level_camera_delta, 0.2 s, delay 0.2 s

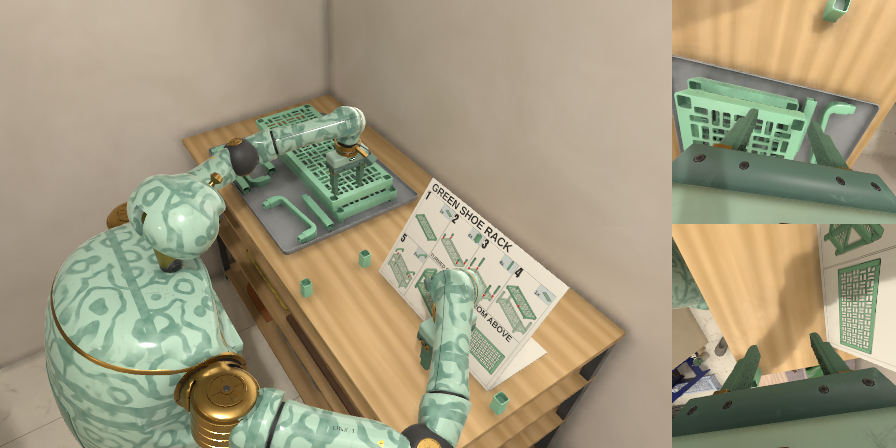R 212 924 593, 0 100 -1, 85 1 52, 70. L 24 903 1135, 0 100 0, -85 0 -52, 70. Base. Camera 1825, -1 68 73, 100 1 0

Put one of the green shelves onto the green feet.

R500500500500500500500 L500500500 B515611500
